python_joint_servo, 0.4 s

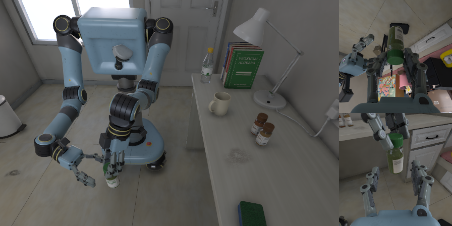R joints 42 -8 60 67 -68 102, 667 43 9, 33 92 -22, 94 -34 0, 70. L joints 60 -10 67 10 -104 -41, 683 86 58, 24 -30 -92, 79 62 1, 38. Torso joints 304. Camera 1018 272 573, -77 1 -64, -1 100 2
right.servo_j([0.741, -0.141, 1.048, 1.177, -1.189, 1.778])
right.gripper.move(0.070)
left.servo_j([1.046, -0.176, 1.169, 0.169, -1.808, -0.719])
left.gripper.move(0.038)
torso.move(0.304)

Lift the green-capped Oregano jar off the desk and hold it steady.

right.servo_j([0.826, -0.208, 0.865, 1.159, -1.095, 1.695])
left.servo_j([1.046, -0.176, 1.170, 0.169, -1.809, -0.718])
left.gripper.move(0.000)
